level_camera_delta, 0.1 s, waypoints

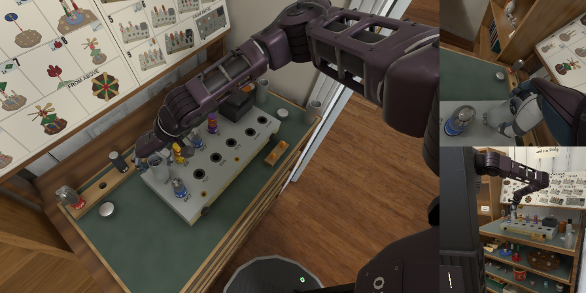R -163 492 279, 0 100 -1, -99 0 -17, 51, tips 13 8 105, 20 71 106, 5 71 106, -8 34 54, -18 33 48. Base. Camera 614, -1 83 56, 100 1 0

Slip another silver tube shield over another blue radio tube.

R509465511501499500499t500500500i500501500m500500500r500500502l501500501 B500500500
